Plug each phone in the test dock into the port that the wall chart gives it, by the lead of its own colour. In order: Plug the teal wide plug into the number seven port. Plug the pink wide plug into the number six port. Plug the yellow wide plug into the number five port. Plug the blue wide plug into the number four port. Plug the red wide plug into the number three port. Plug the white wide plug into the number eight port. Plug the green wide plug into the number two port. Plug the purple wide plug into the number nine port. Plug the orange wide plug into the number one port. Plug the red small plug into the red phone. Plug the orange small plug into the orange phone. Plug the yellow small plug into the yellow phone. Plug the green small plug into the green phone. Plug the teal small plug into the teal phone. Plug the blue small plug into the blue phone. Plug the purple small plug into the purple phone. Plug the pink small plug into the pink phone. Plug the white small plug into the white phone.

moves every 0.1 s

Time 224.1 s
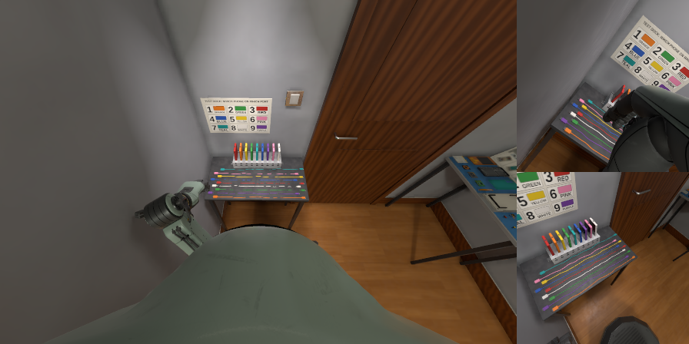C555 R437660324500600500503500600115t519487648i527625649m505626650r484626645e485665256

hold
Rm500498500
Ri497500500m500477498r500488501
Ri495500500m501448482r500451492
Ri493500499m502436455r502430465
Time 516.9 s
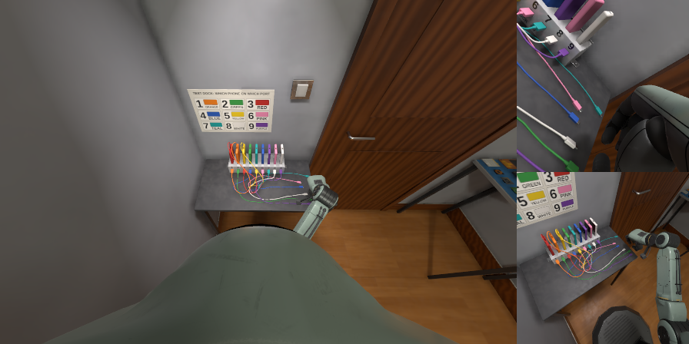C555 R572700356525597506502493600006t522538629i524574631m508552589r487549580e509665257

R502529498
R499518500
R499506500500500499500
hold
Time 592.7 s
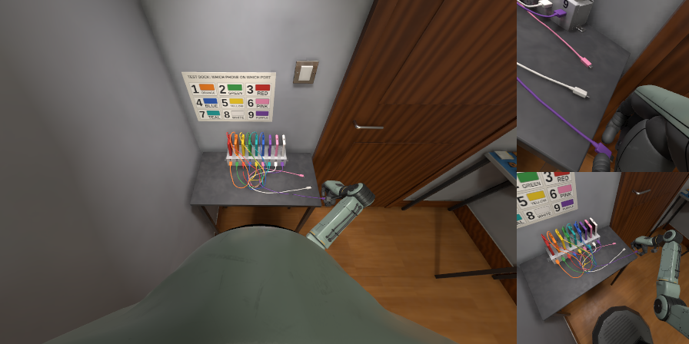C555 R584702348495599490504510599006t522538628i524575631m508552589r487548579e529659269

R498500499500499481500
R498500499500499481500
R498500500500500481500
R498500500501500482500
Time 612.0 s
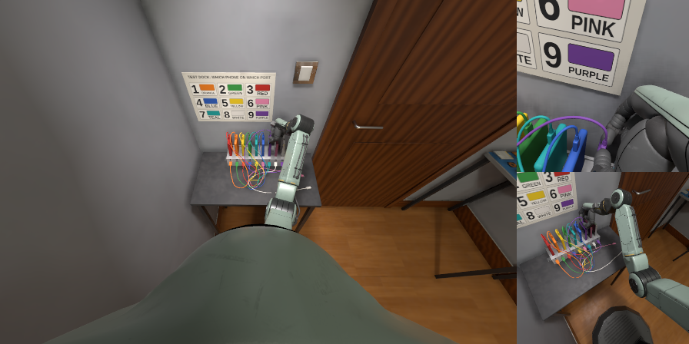C555 R516659416456590506511499599000t523543628i524570630m508554576r487551567e518644307

hold
hold
R499506500
R500504500
R500502500
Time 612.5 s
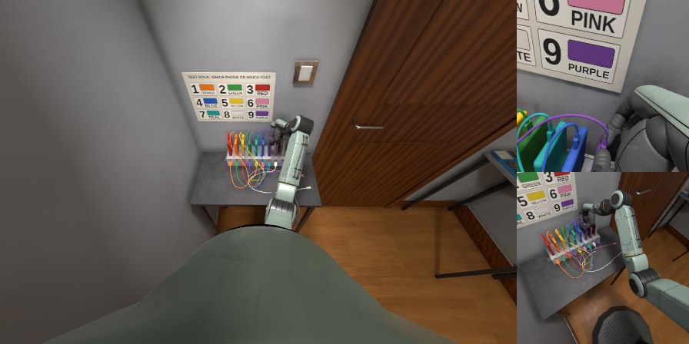C555 R516660415456590505511499599000t523543628i524570630m508554576r487551567e518644306

R500500500t501513494i502487493
Rt500504498i501495498
Rt500499500i501500500
Ri500501500
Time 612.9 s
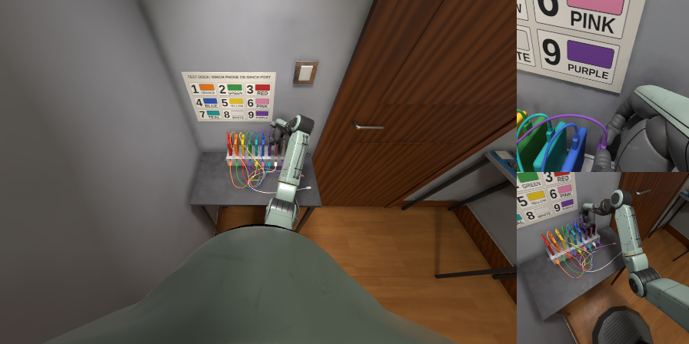C555 R516660415456590505511500599000t523543628i525570631m508554576r487551567e518644306

Rt501499500
Rt500499500i499501500
Rt500498500i500502500
Rt500498500
hold
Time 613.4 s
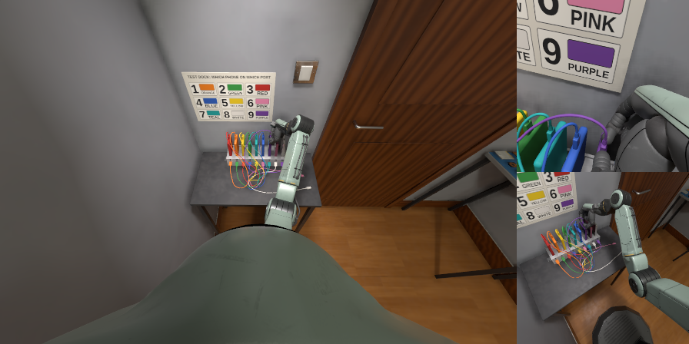C555 R516660415456590505511500599004t523540628i524573631m508554576r487551567e518644306

R500499500t500499500i500501500m500499505r500498504
Rm500498508r500497507
Rt499499501m500499510r500498509
Rm500500507r500499507
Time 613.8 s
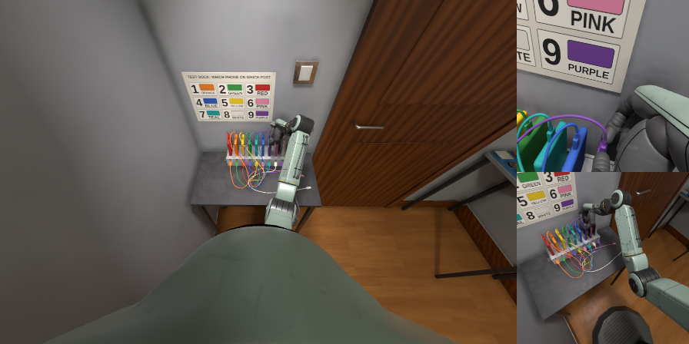C555 R516660415456590505511500599005t523539628i524574631m508552585r487549575e518644306

R500497500m500500506r500500505
R499495500r500500503
hold
R500499500
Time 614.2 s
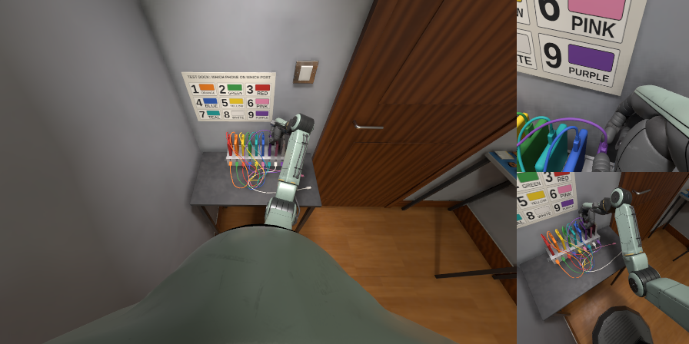C555 R516659415456590505511500599005t522539629i524574631m508552589r487549579e518644306

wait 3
Rt500502500i500498500
Rt500505500i500495500
R501500500
Rt500504500i501495500
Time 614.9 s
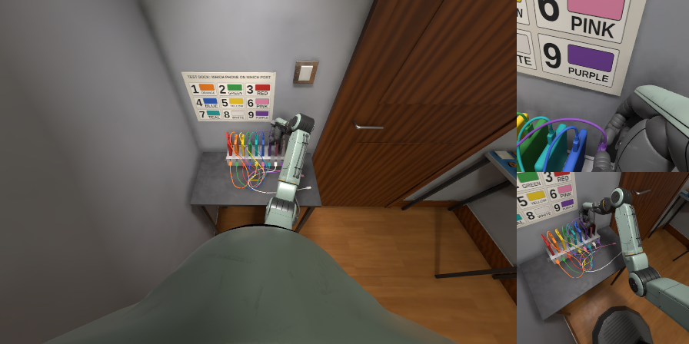C555 R516659415456590505511500599000t522542629i524571631m508552589r487549579e519643306

Rt500502498i500497498
Rt501509495i502491495m500500497r500500497
Rt502515491i503485491m500500496r500500496
Rt502516491i503484490
